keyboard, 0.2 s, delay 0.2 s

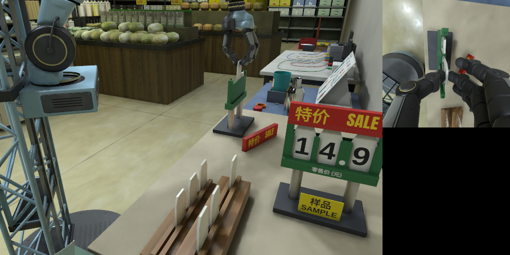R 186 190 1076, 12 99 -5, 89 -13 -43, 0, tips 0 -12 175, 30 26 178, 0 11 177, -30 26 178. Camera 466, 0 40 92, 100 0 0

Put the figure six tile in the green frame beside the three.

> f14
